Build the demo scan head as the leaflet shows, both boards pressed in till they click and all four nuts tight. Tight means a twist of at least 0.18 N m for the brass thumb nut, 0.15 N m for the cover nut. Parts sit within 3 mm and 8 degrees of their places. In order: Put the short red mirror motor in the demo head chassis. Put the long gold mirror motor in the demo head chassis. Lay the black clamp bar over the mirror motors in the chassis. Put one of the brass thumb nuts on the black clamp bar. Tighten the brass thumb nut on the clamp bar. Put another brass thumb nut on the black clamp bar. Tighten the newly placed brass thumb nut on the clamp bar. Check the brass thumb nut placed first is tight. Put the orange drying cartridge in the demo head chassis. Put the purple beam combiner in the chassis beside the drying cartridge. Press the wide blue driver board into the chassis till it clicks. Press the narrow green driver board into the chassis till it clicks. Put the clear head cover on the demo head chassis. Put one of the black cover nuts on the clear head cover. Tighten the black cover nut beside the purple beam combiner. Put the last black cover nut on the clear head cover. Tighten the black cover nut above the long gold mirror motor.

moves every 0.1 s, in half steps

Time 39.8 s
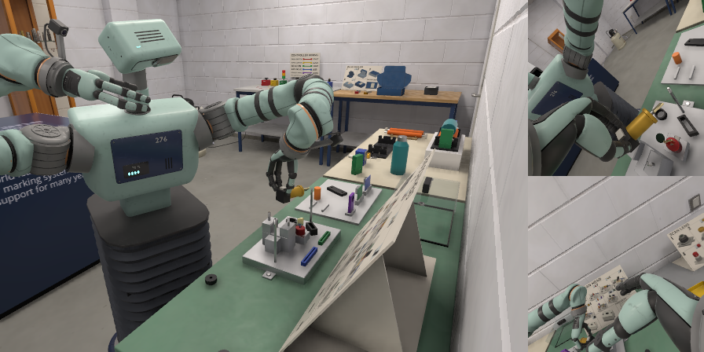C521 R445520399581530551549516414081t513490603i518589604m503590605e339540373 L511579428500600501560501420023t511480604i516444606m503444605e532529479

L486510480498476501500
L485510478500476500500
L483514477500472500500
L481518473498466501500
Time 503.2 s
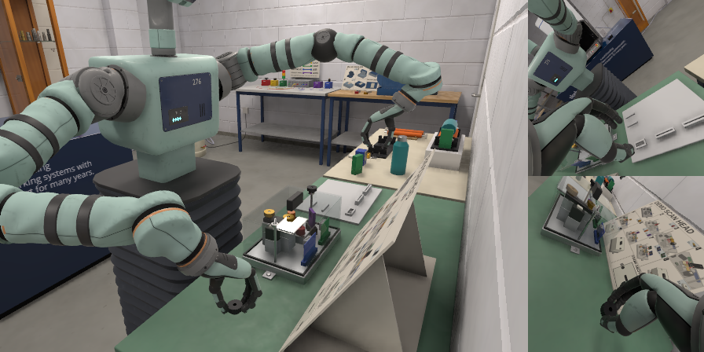C521 R488601360500600500596500530019t513522604i520554606m505552605e394548356 L581566479500600500598500479035t513485604i520437606m506437605e545500508

R506484523500474500500
R506484523500474500500
R506486521500476500500
R508486521500478500500
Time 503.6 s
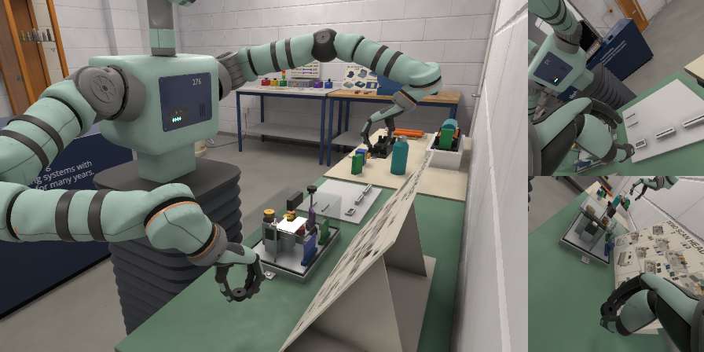C521 R489598364500600500588500548019t513522604i520554606m505552605e397548355 L581566479500600500598500479035t513485604i520437606m506437605e545500508

R506486521500474500500
R506484523500472500500
R506484521500476500500
R505486519500478500500
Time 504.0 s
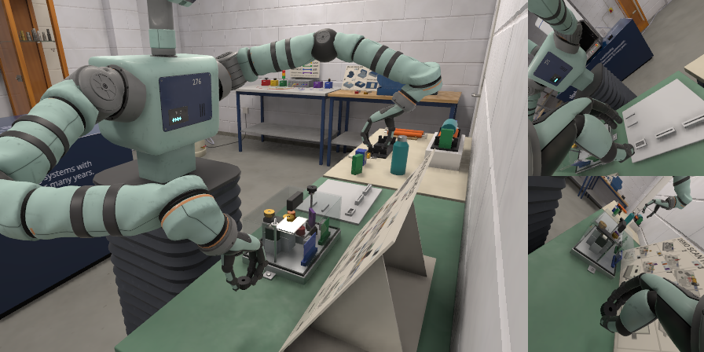C521 R491596368500600500578500562019t513522604i520554606m505552605e402549355 L581566479500600500598500479035t513485604i520437606m506437605e545500508

R506486521500476500500
R507486525500472500500
R508486522500474500500
R507486519500478500500
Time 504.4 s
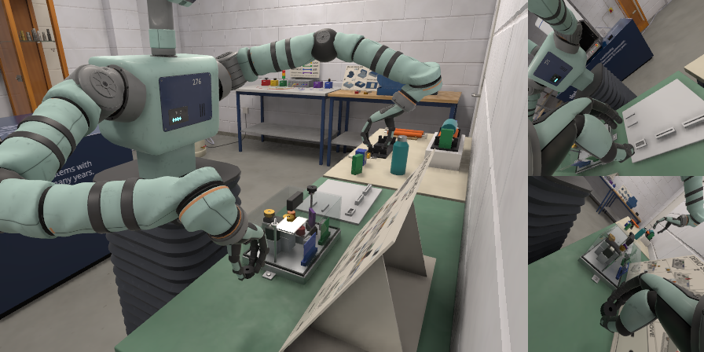C521 R493593373501600500563500578019t513522604i520554606m505552605e407549354 L581566479500600500598500479035t513485604i520437606m506437605e545500508

R505486519501476502500
R506484523500472500500
R506484523500474500500
R505488519500478500500
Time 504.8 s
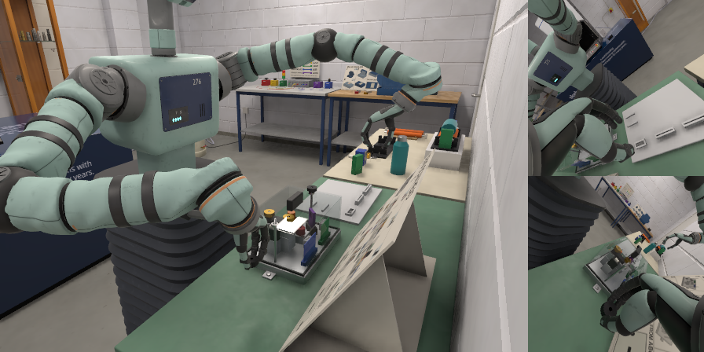C521 R494591378500600500547500588019t513522604i520554606m505552605e413548354 L581566479500600500598500479035t513485604i520437606m506437605e545500508

R505488519500476500500
R506484523500474500500t500510497i500494498m500496498
R506484523500474500500
R506486523500474500500
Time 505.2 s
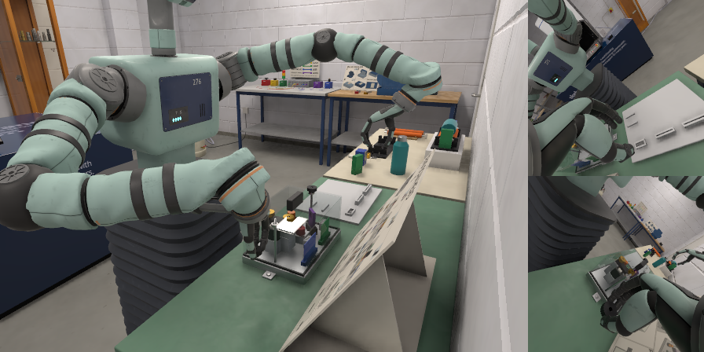C521 R496588382500600500529500596019t512522604i520554605m505552605e420548354 L581566479500600500598500479035t513485604i520437606m506437605e545500508

R506486521500476500500
R505488519500478500500
R506486521500476500500
R507484525500472500500
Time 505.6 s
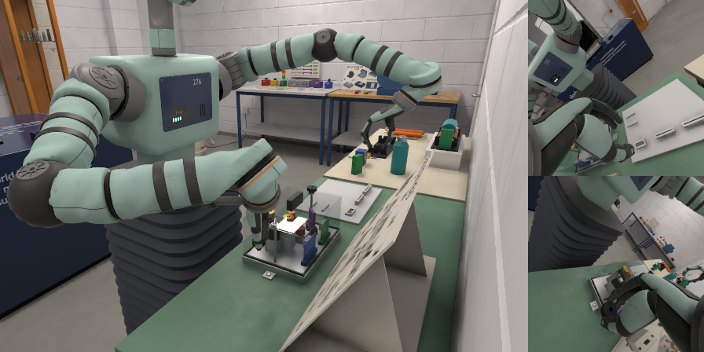C521 R498586387500600500511500599019t512522604i521554605m505553605e426547355 L581566479500600500598500479035t513485604i520437606m506437605e545500508

R506486523500474500500
R504490518500478500500
R506488521500476500500
R507486525500472500500
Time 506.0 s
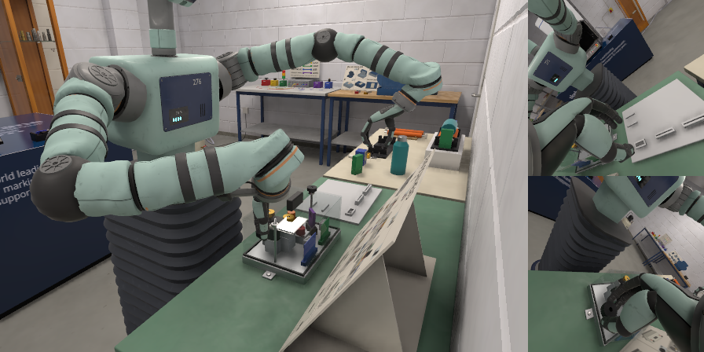C521 R499584390500600500494500600019t512522604i521554605m505553605e433545356 L581566479500600500598500479035t513485604i520437606m506437605e545500508

R506486523500474500500
R505488519500480500500
R506488521500478500500
R506488523500472500500
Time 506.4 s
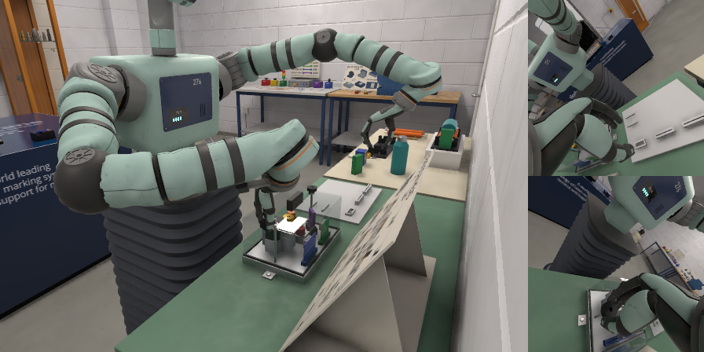C521 R501582396500600500472500596019t512522604i521554605m505553605e440544358 L581566479500600500598500479035t513485604i520437606m506437605e545500508

R506488523500472500500
R506490521500478500500
R506490521500478500500t502510498i498494498m500496499
R506490523499474498500
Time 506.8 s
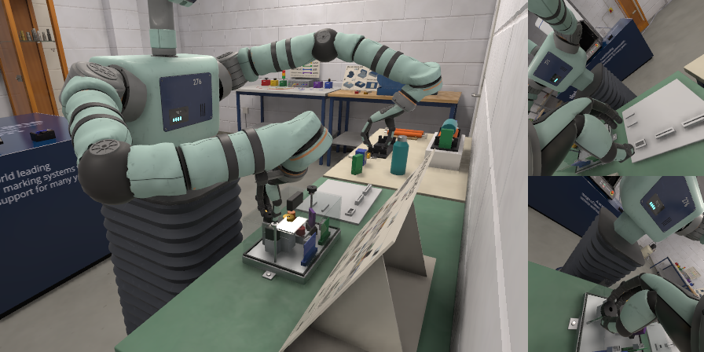C521 R503580400500600501454499589019t512522604i520554605m505553605e447541361 L581566479500600500598500479035t513485604i520437606m506437605e545500508

R508488527499470498500
R508490527500468500500
R506492523500474500500
R503496518500482500500
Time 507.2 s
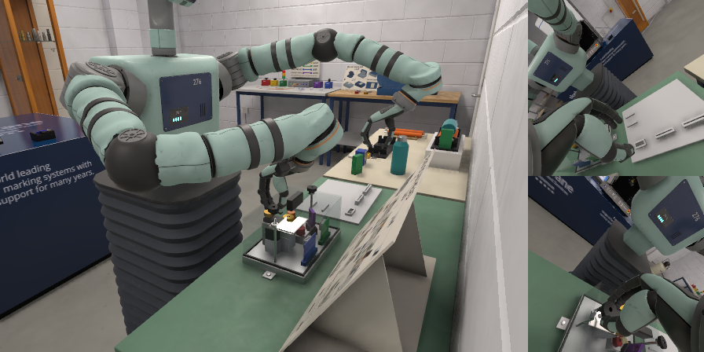C521 R505579406500600501436500577019t513522604i520554605m505552605e455539365 L581566479500600500598500479035t513485604i520437606m506437605e545500508

R500508511500488500500
R500520504
R499514503499498498500
hold
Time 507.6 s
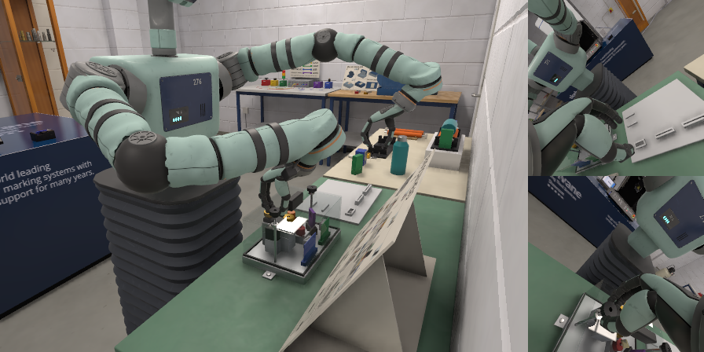C521 R506582407500600500431500573019t513522604i520554605m505552605e457540367 L581566479500600500598500479035t513485604i520437606m506437605e545500508

R496498501500500500500
hold
hold
hold
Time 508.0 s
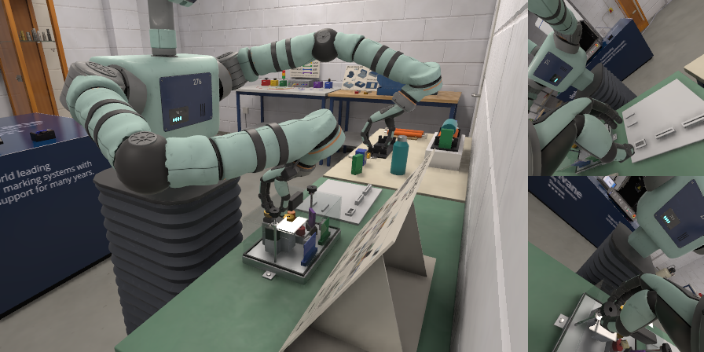C521 R506582407500600500431500573019t513522604i520554605m505552605e456541367 L581566479500600500598500479035t513485604i520437606m506437605e545500508

hold
hold
hold
hold
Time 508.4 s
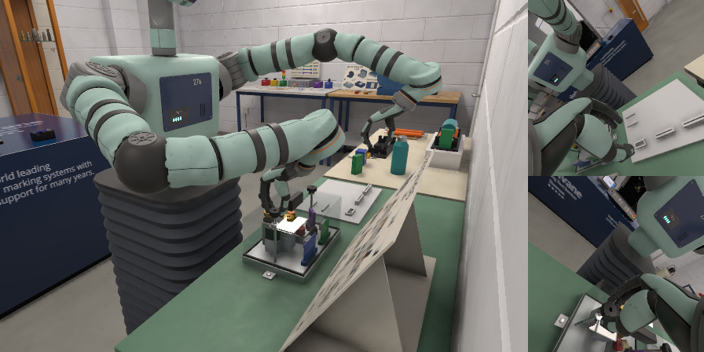C521 R506582407500600500431500573019t513522604i520554605m505552605e456541367 L581566479500600500598500479035t513485604i520437606m506437605e545500508

hold
hold
hold
hold
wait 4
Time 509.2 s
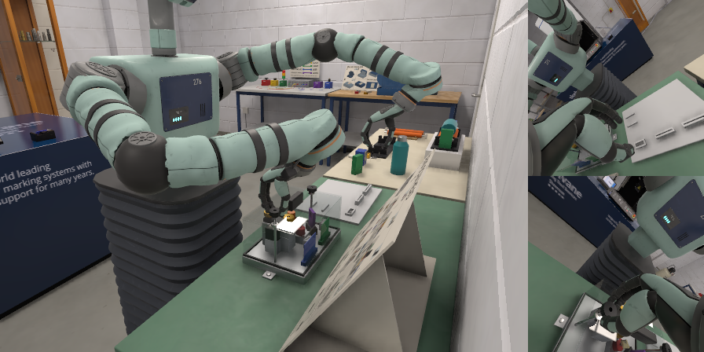C521 R506582407500600500431500573019t513522604i520554605m505552605e456541367 L581566479500600500598500479035t513485604i520437606m506437605e545500508

R497500499
R497504499
R498504501498500501500
R496502501
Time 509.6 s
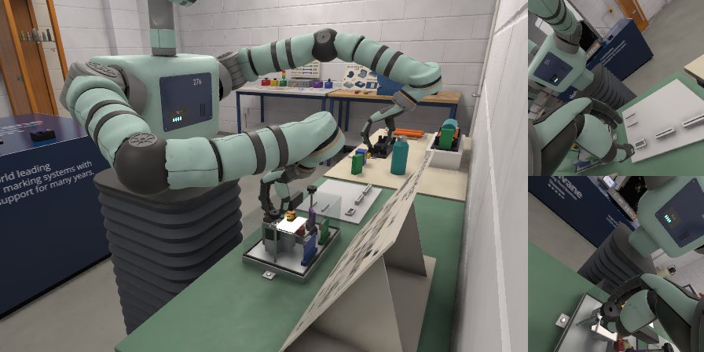C521 R506583407500600500431500573019t513522604i520554605m505552605e457541367 L581566479500600500598500479035t513485604i520437606m506437605e545500508

R497502499
Re502512506
R498500501
R499500503
